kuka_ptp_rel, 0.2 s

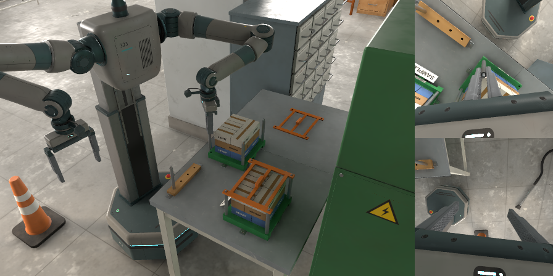R joints -7 111 -6 132 -82 67 -140, 382 -466 283, 0 0 -100, 0 -100 0, 128. L joints 85 32 -103 128 -103 80 -26, 440 104 159, 0 0 -100, -84 55 0, 13. Torso joints 809. Base. Camera 1342 -755 1070, -58 54 -61, 71 71 -4

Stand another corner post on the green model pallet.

L: PTP_REL {A1 -0.18, A2 0.19, A3 -0.14, A4 -0.05, A5 -0.26, A6 -0.12, A7 -0.19}
L: GRIP(0.0)
